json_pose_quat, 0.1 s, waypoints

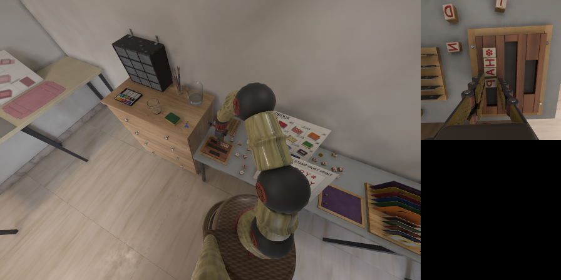R 565 194 51, 0 -1 -100, -94 33 0, 25. Base. Camera 46 202 957, 50 6 -86, 12 -99 0
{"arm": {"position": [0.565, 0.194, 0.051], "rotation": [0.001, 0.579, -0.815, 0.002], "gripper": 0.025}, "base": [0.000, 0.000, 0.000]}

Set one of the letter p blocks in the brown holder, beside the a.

{"arm": {"position": [0.564, 0.192, 0.044], "rotation": [0.004, 0.574, -0.819, -0.002], "gripper": 0.020}, "base": [0.000, 0.000, 0.001]}
